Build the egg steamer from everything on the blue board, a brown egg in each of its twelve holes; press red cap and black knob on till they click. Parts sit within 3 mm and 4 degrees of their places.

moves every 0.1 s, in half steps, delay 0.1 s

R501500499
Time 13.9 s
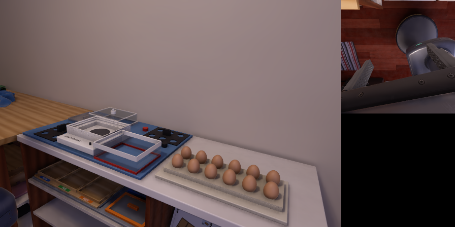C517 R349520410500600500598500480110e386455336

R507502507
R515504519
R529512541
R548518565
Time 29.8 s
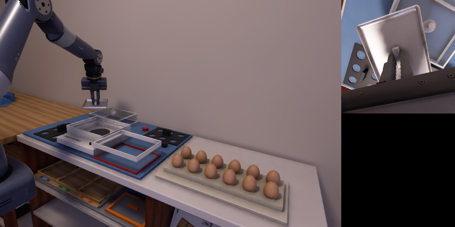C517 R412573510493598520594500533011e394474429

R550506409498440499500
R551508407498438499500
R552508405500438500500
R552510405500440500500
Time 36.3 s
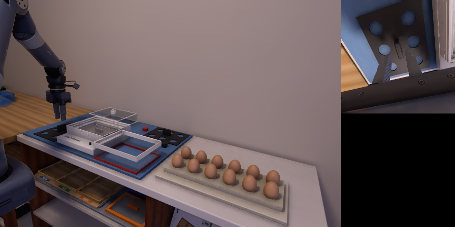C517 R376589492500600500587499452030e376473430

hold
hold
R502512497
R503526495
R501540494
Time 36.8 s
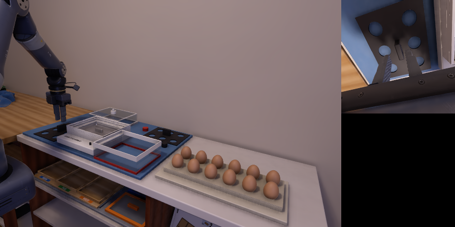C517 R376590492500600500588500452030e376473431

R500544496
R502538497
R501524498
hold
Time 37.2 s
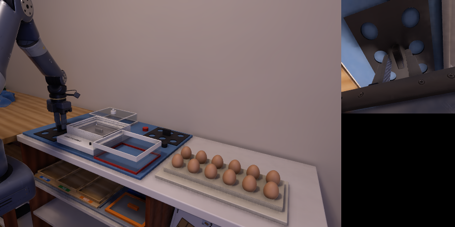C517 R376599491500600500588500452030e376477435

hold
R501498498502498501470
hold
R501498498500500500500
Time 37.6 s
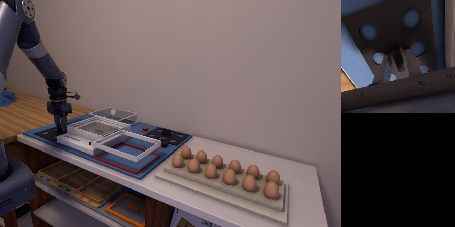C517 R376600491500600500588500452030e377478436

hold
hold
hold
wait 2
R501486498
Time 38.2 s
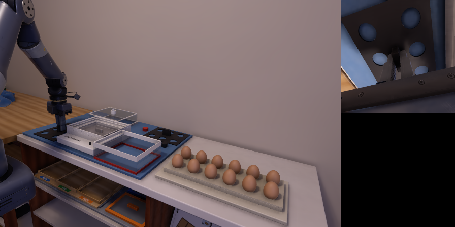C517 R376600491500600500588500452012e377478436

R502468497
R502440497
R503414495
R507390492
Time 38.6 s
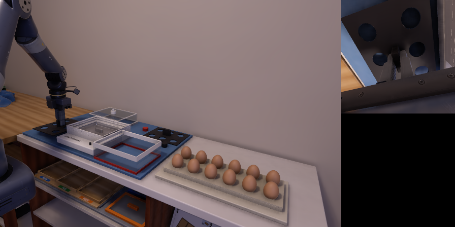C517 R376591491500600500588500452012e377475432

R513380487500504500500
R521396477500520500500
R528420468500536500500
R537460461500550500500
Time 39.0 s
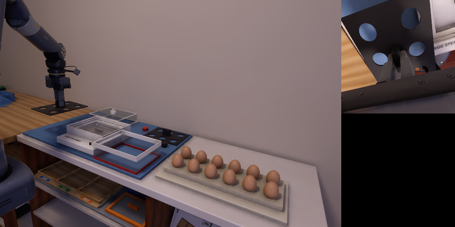C517 R379568487500600501583500444012e377465418

R541494459500558500500
R547512465500562500500
R553516473500564500500
R558518485500562500500
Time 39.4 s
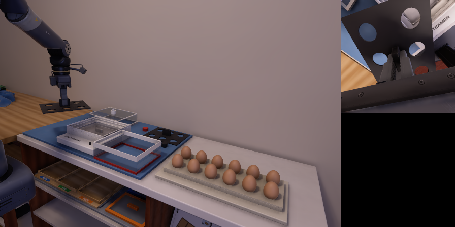C517 R390567479500600501546501411012e381462410

R560518494500562500500
R559516503500562500500
R561516511500562500500
R558516516500562500500
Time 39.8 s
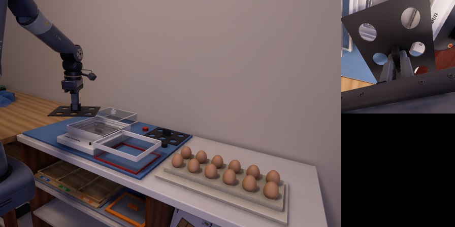C517 R403571480500600500500500400012e387464414

R557514518501562498500
R559518519501558498500
R559524519501552498500
R545526515500532500500
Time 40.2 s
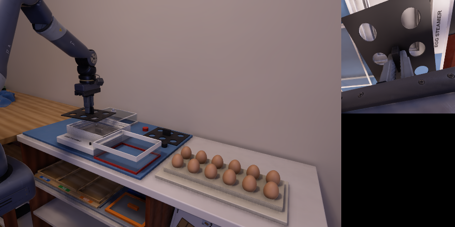C517 R415576485500600500458500409012e393468421

R525522508500512500500
R512512503
hold
hold
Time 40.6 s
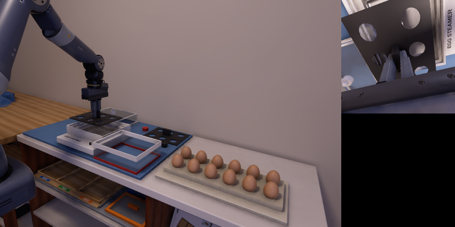C517 R419579486500600500453500412012e395471423

R499498497
R500500496
R506502485500502500500
R515504474
R521510464
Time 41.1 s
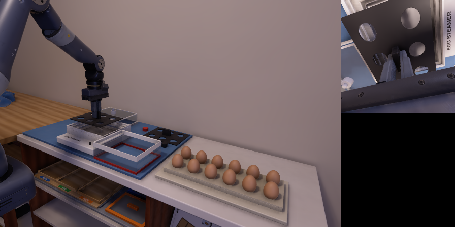C517 R421580484500600500452500412012e396470422

R524518460498500499500
R517524471
R509526485
R501526494
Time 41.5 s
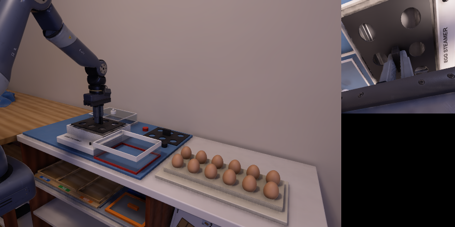C517 R424584478500600499452499412012e398470421

R499520497
hold
R500502496
hold
